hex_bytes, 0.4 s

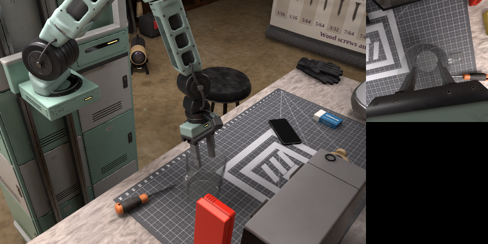R 76 670 744, 18 96 -22, -70 -4 -72, 50. Camera 819, 1 59 81, 100 -2 0

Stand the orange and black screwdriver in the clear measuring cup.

8328177458098017E78BD
